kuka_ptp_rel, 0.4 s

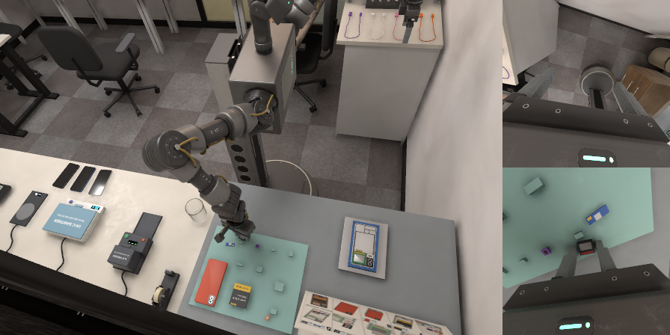R joints 39 131 -95 135 -35 -5 13, 61 -575 20, 0 0 -100, -97 24 0, 36. L joints 139 23 -134 82 -77 46 136, 560 303 302, 0 0 -100, 0 -100 0, 110. Torso joints 718. Base. Camera 364 -984 1128, -26 52 -81, 96 25 -14

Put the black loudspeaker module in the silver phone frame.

R: PTP_REL {A1 -0.06, A2 -0.04, A3 0.07, A4 0.02, A5 -0.03, A6 -0.01, A7 0.09}
R: GRIP(24.2)
